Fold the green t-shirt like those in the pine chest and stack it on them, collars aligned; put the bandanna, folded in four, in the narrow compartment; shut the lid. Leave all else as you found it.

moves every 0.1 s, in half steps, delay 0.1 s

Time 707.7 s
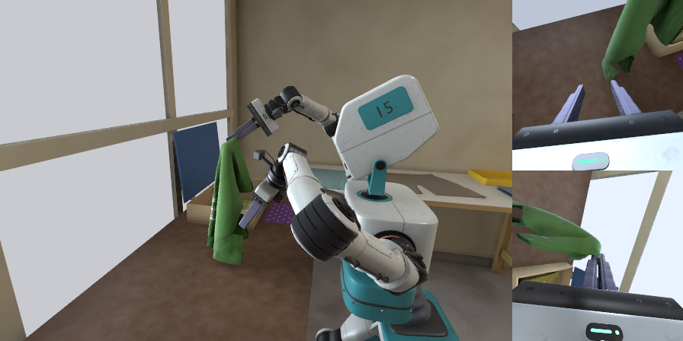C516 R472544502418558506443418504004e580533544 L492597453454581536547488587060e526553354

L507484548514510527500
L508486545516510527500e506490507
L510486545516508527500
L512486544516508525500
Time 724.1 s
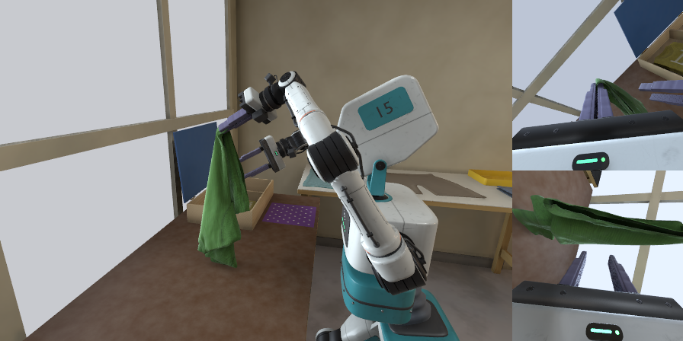C516 R479571498411542483458409502050e586552568 L469530478421550536559546566003e537532389

R537500518482498512500
R555504526482498512500
R573506535484498512500
R578506538484498510500
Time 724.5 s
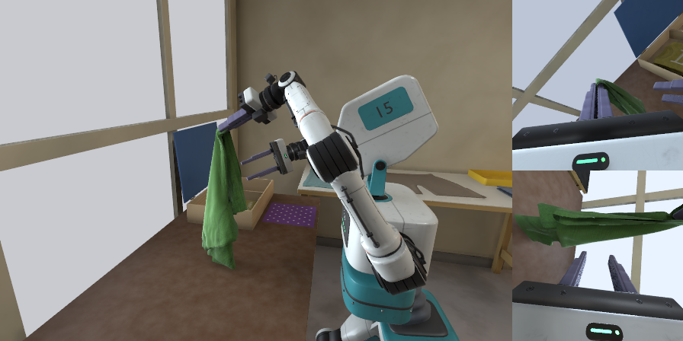C516 R491572505407529476467407514050e599567579 L469530478421550536559546566003e537532389

R551504525491498506500
hold
R500502498
hold
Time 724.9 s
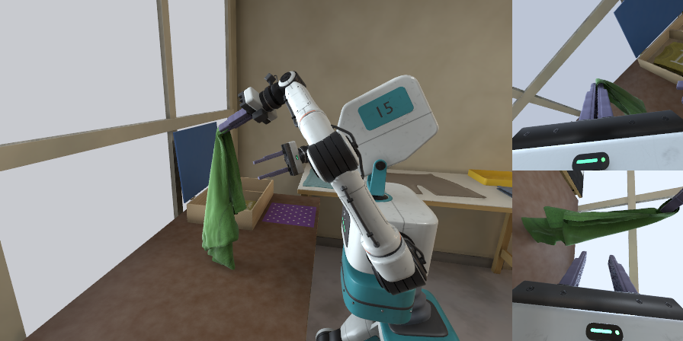C516 R498573508407526474469407518050e605576582 L469530478421550536559546566003e537532389

hold
hold
hold
hold
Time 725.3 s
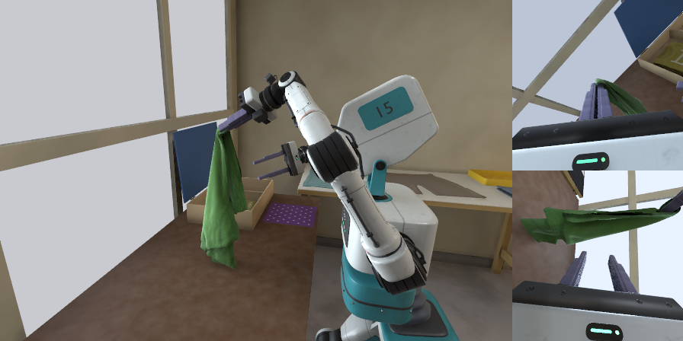C516 R498573508407526474469407518050e605576582 L469530478421550536559546566003e537532389

hold
hold
hold
hold
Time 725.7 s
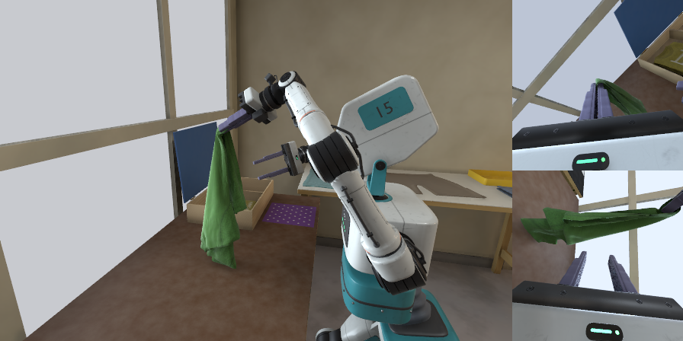C516 R498573508407526474469407518050e605576582 L469530478421550536559546566003e537532389

hold
hold
hold
hold
hold
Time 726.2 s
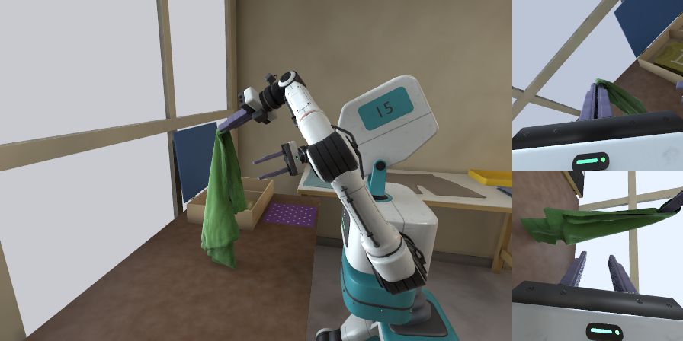C516 R498573508407526474469407518050e605576582 L469530478421550536559546566003e537532389

hold
hold
hold
R498510490486502493500
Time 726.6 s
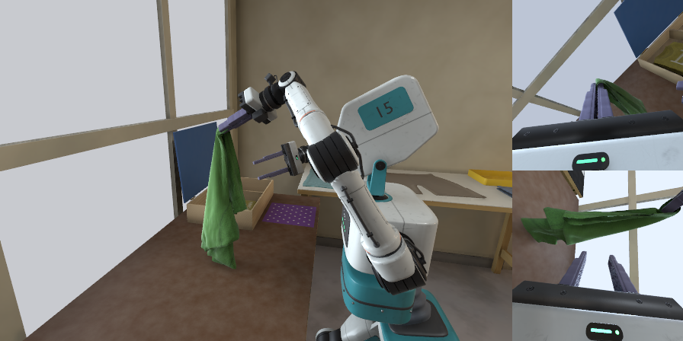C516 R498573508407526474469407518050e605576582 L469530478421550536559546566003e537532389

R498520480472504486500e493486497
R497524476467504483500e491484496
R497522476467504483500
R497524476467504483500
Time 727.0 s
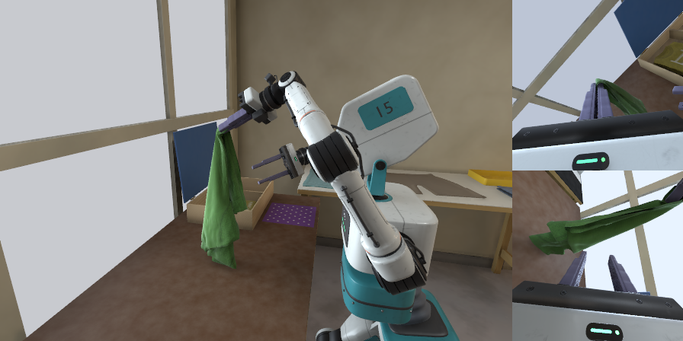C516 R497577504409530471460416536050e604573581 L469530478421550536559546566003e537532389

R497522476468502485500
R497522476468502485500
R497522476468504485500
R496522474470504484500
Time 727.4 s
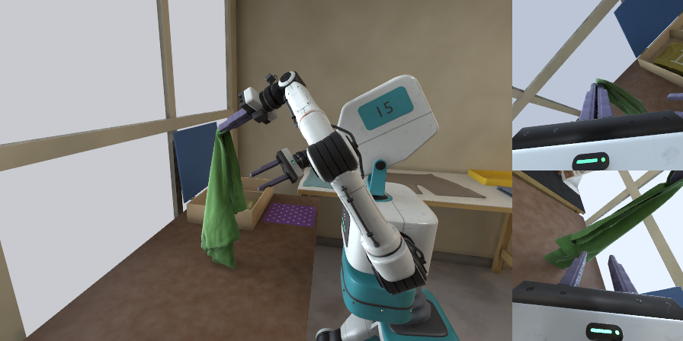C516 R496582498413534465451436559050e600572581 L469530478421550536559546566003e537532389

R497522476470502484503
R497522476468502485500
R497522476467504483500e487496497
R496522474469504482500e487492497
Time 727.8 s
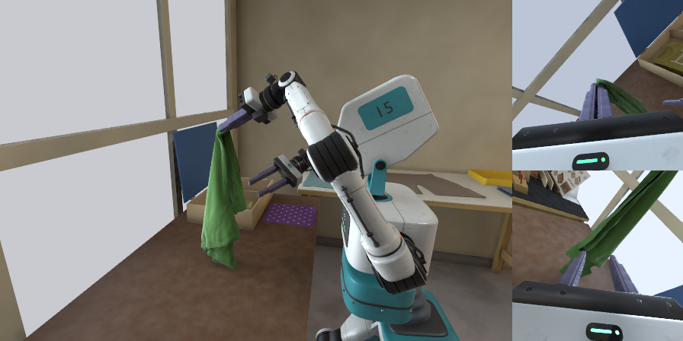C516 R495587493416535459446455571053e597572581 L469530478421550536559546566003e537532389

R497520476470504484500
R497522476468502485500
R497520476468502485500
R497520476470504484500
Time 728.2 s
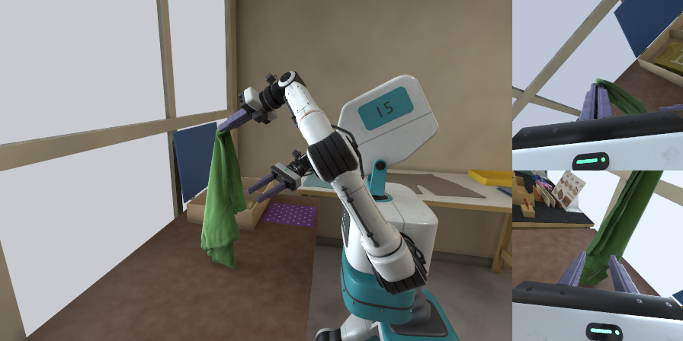C516 R495592487420535452444481581053e594572580 L469530478421550536559546566003e537532389

R497520478472504484500
R499512486481502490500
hold
hold
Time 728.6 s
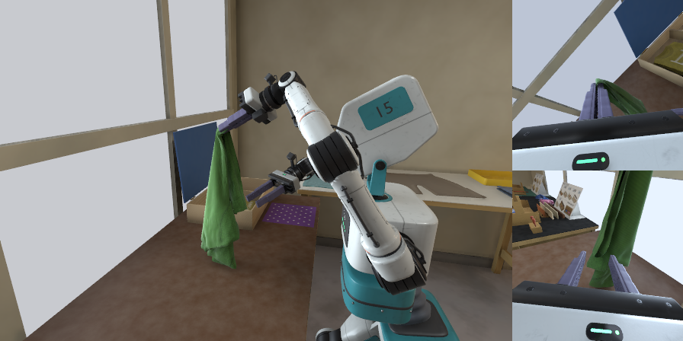C516 R494595484422534448445500583053e590574580 L469530478421550536559546566003e537532389

R500500500
R498502498
R481508490
R465512479
R461516474e451486482
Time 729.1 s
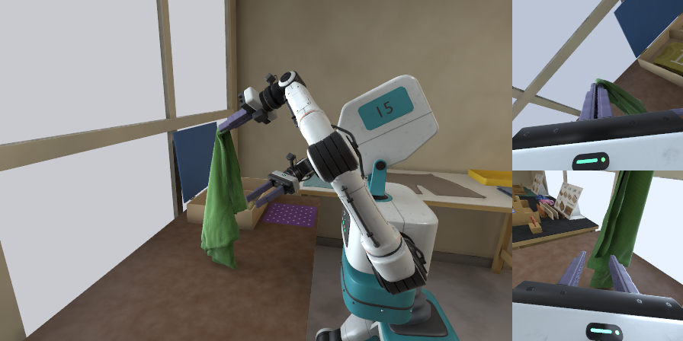C516 R493595483422534448445500583053e588574580 L470530478421550536559546566003e537532389

R466514477e457490483
R473512481e464498488
R476510485e472500492
R483506489
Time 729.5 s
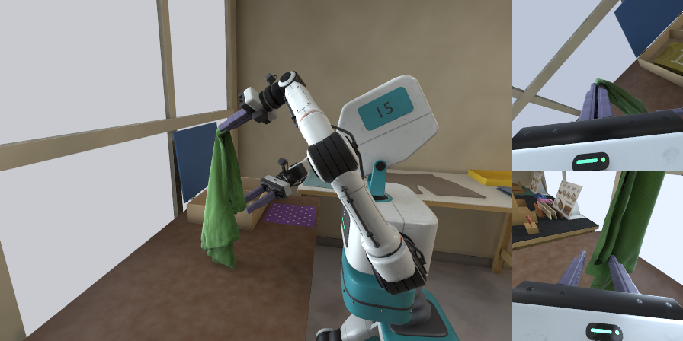C516 R485599477422535448445500583053e578572576 L469530478421550536559546566003e537532389

R490502494
hold
hold
R500500500500500500484
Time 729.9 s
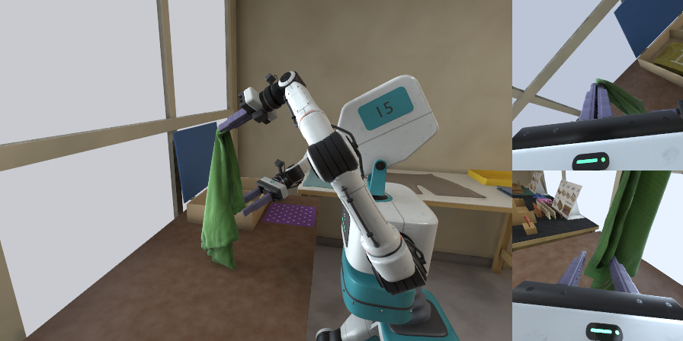C516 R482600476422534448445500583053e575572574 L469530478421550536559546566003e537532389

hold
hold
hold
hold
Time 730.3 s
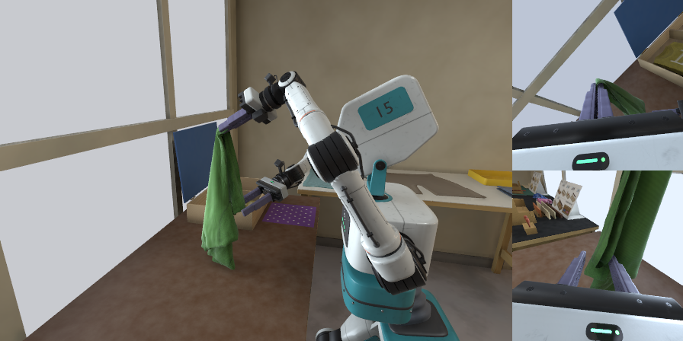C516 R482600476422534448445500583049e575572574 L469530478421550536559546566003e537532389

hold
R500500500500500500490
R500500500500500500490
R500500500500500500492
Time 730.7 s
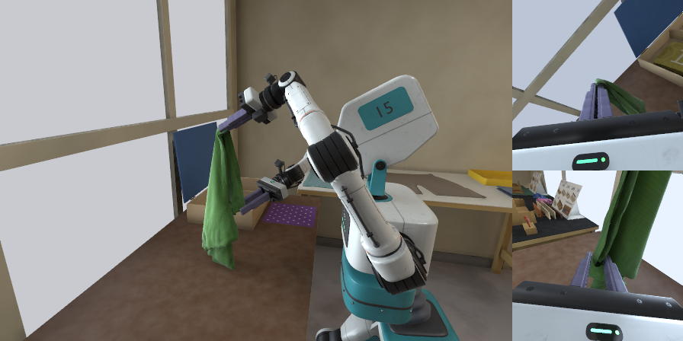C516 R482600476422534448445500583027e575572574 L469530478421550536559546566003e537532389

hold
R500500500500500500492
hold
hold
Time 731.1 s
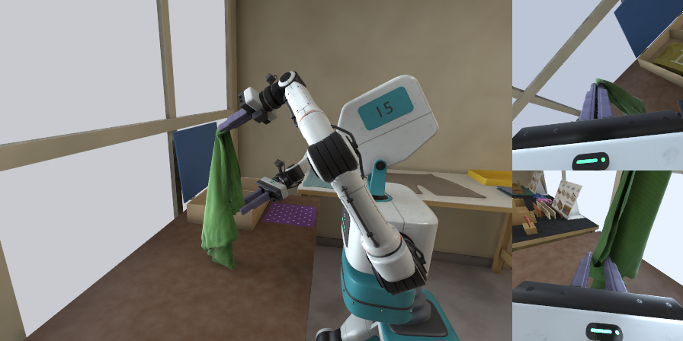C516 R482600476422534448445500583027e575572574 L469530478421550536559546566003e537532389

hold
R500500500500500500490
R500500500500500500490
R500500500500500500495
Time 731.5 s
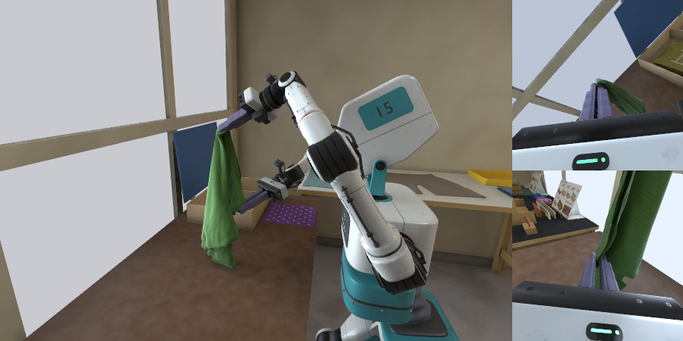C516 R482600476422534448445500583008e575572574 L469530478421550536559546566003e537532389

hold
hold
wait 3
R511488522507504503500 L506500488498498498500
R522476544515506503500 L511500475495498497500
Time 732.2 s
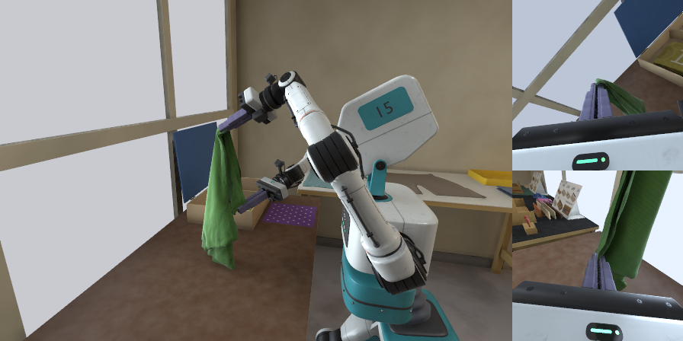C516 R482600476422534448445500583003e575572574 L469530478421550536559546566003e537532389

R529470549519506502500 L514496470495498497500
R527470545519508502500e550476505 L513498468495498495500
R524470544519508502500 L512500471495500495500
R524466542519508502500 L514500470495498497500
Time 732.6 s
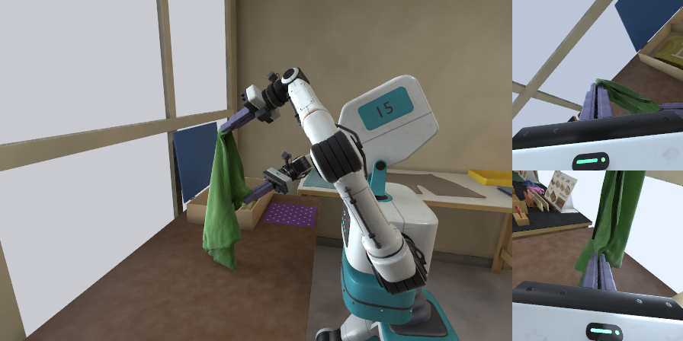C516 R488594486418538457449488585003e586568577 L472530472422554532559547565003e538532386

R521464536519508504500 L514500470495498497500
R520462532519508504500 L514500470495498495500
R519462531522506497500 L511500469495498495500
R521460530523506493500 L513500468495498495500
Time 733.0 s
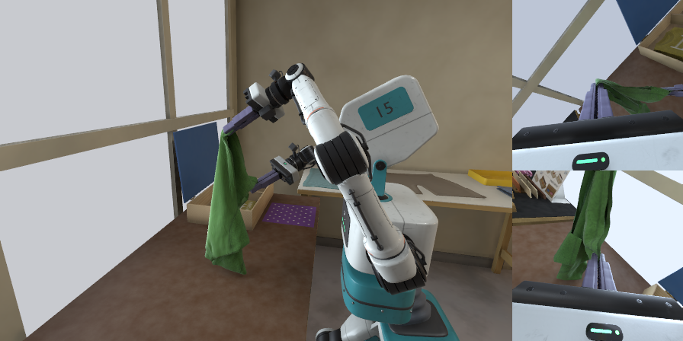C516 R493586494415542467454475585003e593566577 L475530465423557530560547564003e539531383

R520458526523504493500 L513502466497498495500
R520456524523504493500 L513502466497498495500
R520454524525506492500e496470484 L513502468495498495500
R520452524525506492500e492470481 L515502468495500495500
